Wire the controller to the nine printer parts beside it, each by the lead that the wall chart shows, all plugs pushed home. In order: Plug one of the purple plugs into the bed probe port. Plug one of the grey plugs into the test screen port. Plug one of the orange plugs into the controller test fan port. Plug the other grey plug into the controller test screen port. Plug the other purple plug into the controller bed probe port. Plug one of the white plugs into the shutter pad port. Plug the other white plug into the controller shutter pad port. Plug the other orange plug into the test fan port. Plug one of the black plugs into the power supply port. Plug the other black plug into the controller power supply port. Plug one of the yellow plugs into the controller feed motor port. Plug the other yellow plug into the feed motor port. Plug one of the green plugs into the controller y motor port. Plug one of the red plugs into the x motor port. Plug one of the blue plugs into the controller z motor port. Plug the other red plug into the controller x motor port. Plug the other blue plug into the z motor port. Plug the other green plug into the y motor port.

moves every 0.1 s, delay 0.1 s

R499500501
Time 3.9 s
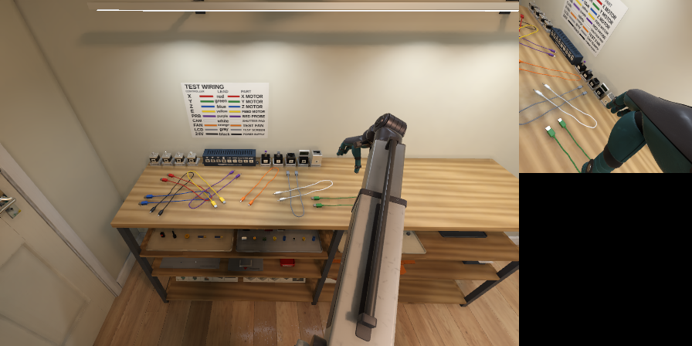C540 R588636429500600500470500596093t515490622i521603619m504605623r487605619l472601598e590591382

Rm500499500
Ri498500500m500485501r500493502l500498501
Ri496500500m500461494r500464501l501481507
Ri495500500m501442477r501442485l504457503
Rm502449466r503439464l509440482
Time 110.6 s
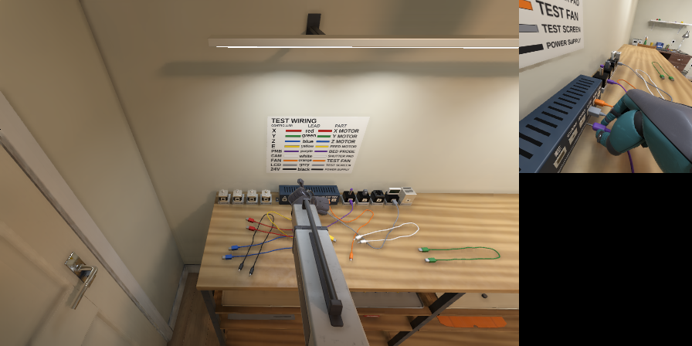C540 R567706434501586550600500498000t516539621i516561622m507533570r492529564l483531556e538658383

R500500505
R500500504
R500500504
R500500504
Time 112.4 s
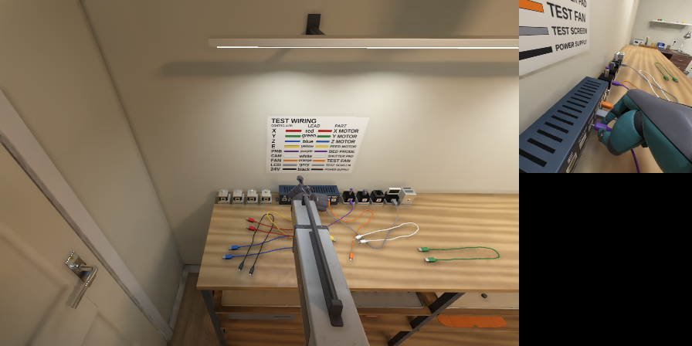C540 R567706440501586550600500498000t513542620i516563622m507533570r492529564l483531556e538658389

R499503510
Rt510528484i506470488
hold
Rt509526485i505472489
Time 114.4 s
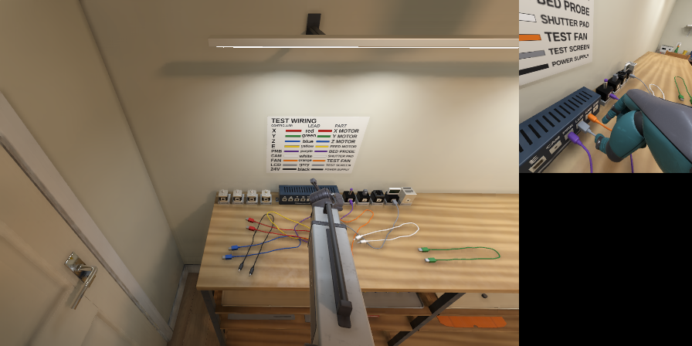C540 R576696428484587547595500531007t515530621i516569623m507534578r492529572l483531564e552649371

R533501476500471500500m500501503r500501503l500501502
R534501476500472500500m500502504r500501503
R535502476500471499500m500501503r500501503l500501502
R536502475500468499500m500501503r500501502l500501505
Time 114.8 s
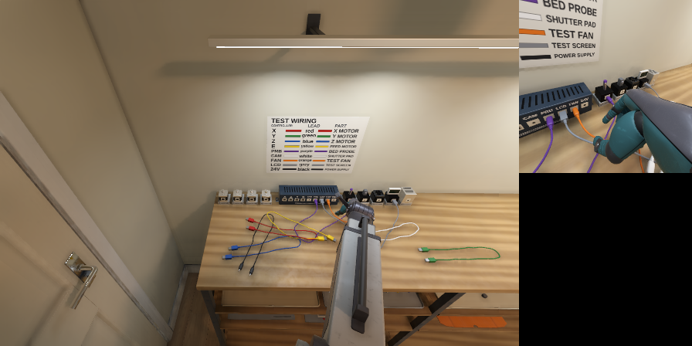C540 R592696415464587534570500571011t515527621i515569623m507536583r492531576l482532566e581649355

R536501475500467500500m499501503
R535501475501467501500l500500502
R534501475500467500500m500500502l500500501
R534502476500468500500l500500501
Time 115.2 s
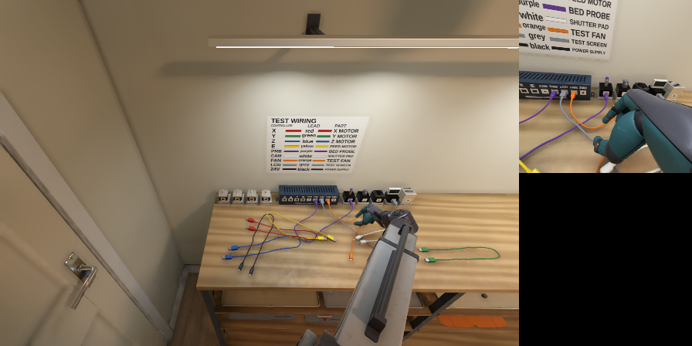C540 R604697405453587518535499594011t515527621i515569623m506536586r492531578l482532570e602650351

R529504479499472500500m500500501
R524506483499477500500
R516510489498484500500
R509515494498490500500
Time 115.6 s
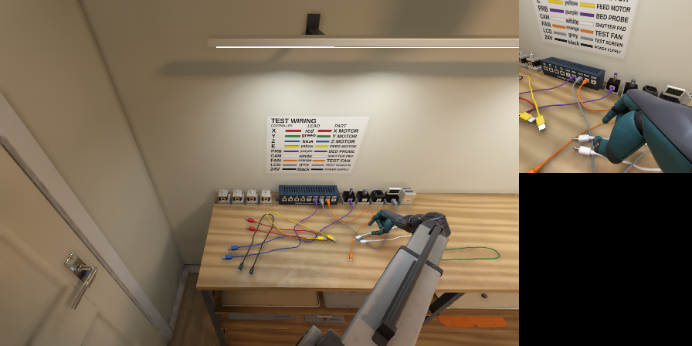C540 R616699396450587500498499600011t515527621i515569623m506536587r492531578l482532570e626651351

R504513497499494500500
R501507499
hold
hold
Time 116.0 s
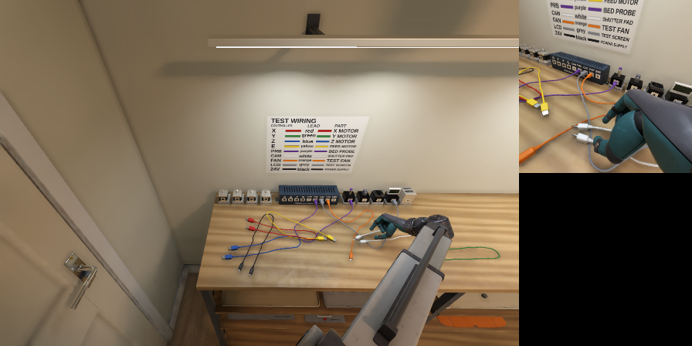C540 R618703394450587496491499600011t515527621i515569623m506536587r492531578l482532570e631655353

hold
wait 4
R494506498500499500500t500501500
R489511496t500503500i500498500
R486513495499498500500
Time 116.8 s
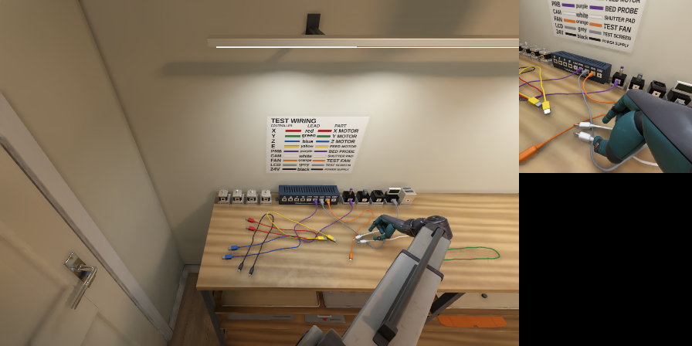C540 R616705394450587495490500599011t515527621i515569623m506536587r492531578l482532570e630656353

R487513496i500497500
R489513496500499500500t500499500i500499500
R492512497500499500500t500503499i500497499m500500499l501500500
R494510499t500500501i500499500m500501500l500500501
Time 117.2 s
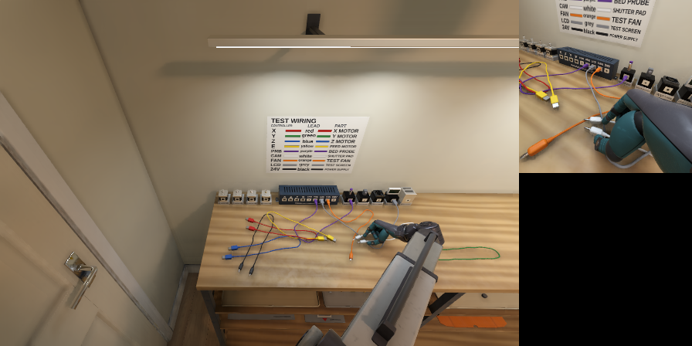C540 R611710391450587494488500599008t515529621i515567623m506536587r492531578l482532570e626661351

R496508500t500503501i501497500m500500501
R497508500t500503501i500501500m500500501
R497508500t500505500i500499500
Rt500505500
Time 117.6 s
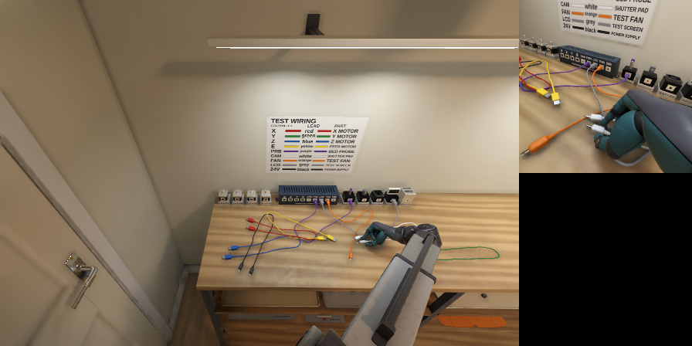C540 R611713391450586494488500599003t515532622i516563622m506536587r492531578l482532571e625663351

Rt499504500i499500500
Rt499504500i500501500
R499501501t499504498i501495499m500500499l501500500
Rt500510496i502487497m500498496r500499496l501500497
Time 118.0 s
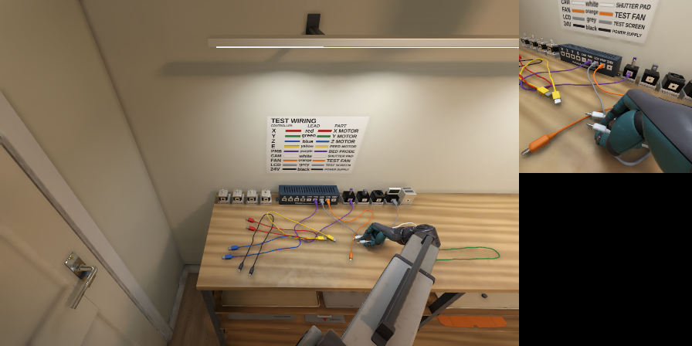C540 R610713391450587493487500599000t516536622i516563622m506536587r492531578l482532571e625664351

R500500501t501516493i503481495l502499496
R500498501t501517493m500498496r500499496
R500497501t500515494i502486496m500498496r500499496l502500496
R499495501t500511496i501493498m501498496r500499496l502499496
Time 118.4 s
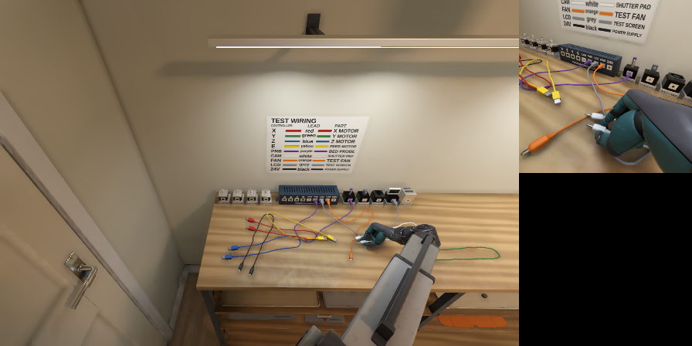C540 R610713391450587493487500599000t516536622i516559622m506534583r492530574l483531567e625664351

R499493500t501509497i501495499m501499496r500499496l501499496
R499489500t501509497m500499496r500499496l501499496
R499486501m500499496r500499496
R500484501m500499496r500499496
